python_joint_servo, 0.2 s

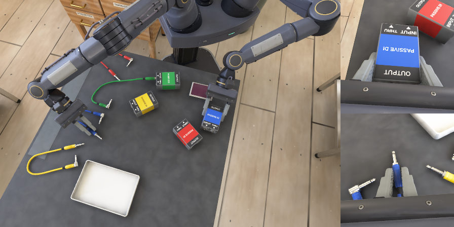R joints 52 65 -57 45 94 94 56, 419 -681 16, 69 38 -62, 48 -88 0, 14. L joints -1 84 50 94 37 -48 84, 530 -200 22, 61 -51 -60, -64 -77 0, 65. Torso joints 499. Camera 726 -466 766, -33 13 -93, 35 94 1
right.servo_j([0.900, 1.143, -0.994, 0.777, 1.637, 1.644, 0.975])
right.gripper.move(0.014)
left.servo_j([-0.018, 1.465, 0.874, 1.642, 0.649, -0.829, 1.464])
left.gripper.move(0.065)
torso.move(0.499)

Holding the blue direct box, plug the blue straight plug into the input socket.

right.servo_j([0.896, 1.139, -0.993, 0.789, 1.638, 1.642, 0.963])
right.gripper.move(0.000)
left.servo_j([-0.020, 1.465, 0.873, 1.640, 0.652, -0.829, 1.462])
left.gripper.move(0.026)
